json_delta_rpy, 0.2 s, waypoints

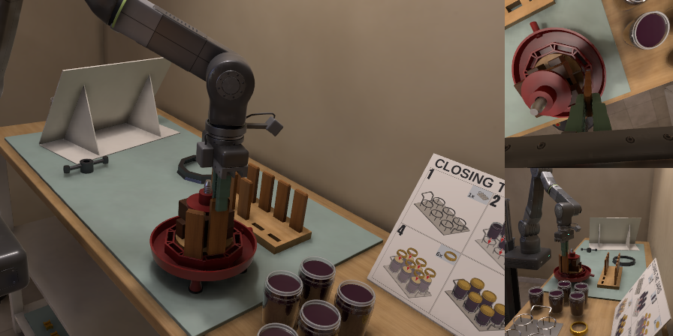R 437 -354 196, 0 0 -100, -31 -95 0, 9. Base. Camera -44 -929 600, 63 66 -40, 75 -66 10

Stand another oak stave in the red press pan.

{"arm": {"position": {"x": 0.0, "y": 0.0, "z": -15.0}, "rotation": {"roll": 0.1, "pitch": -0.1, "yaw": -0.4}, "grip": 0.00}, "base": {"forward": -0.4, "left": 0.0, "turn_left": 0.0}}
